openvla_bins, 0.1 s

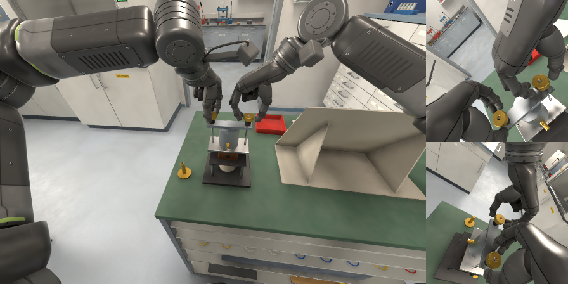R 95 -70 422, 4 75 66, -94 -19 28, 32, tips 17 23 125, 24 70 125, 6 69 125, -10 41 58, -22 41 53. L -4 -77 433, 2 75 66, -26 64 -72, 30, tips 14 -23 124, 24 -68 125, 6 -68 125, -10 -43 56, -22 -42 51. Base. Head 18 37. Camera 462, -3 -75 -66

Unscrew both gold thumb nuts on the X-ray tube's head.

128 128 128 129 158 153 87 128 128 128 128 128 128 128 128 128 128 128 128 127 128 127 128 128 128 130 156 153 84 128 128 128 128 128 128 128 127 128 128 129 130 128 128 128 128 128 128 128 128
